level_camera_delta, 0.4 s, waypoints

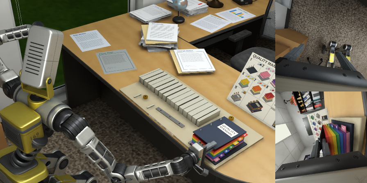R 366 1137 1152, 80 0 60, 0 100 0, 10. L -504 1053 1702, 0 100 0, 76 0 -65, 110. Base. Camera 1972, 1 59 81, 100 -2 0

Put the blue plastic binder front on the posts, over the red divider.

R502500486500500500499 L500500500 B500500500
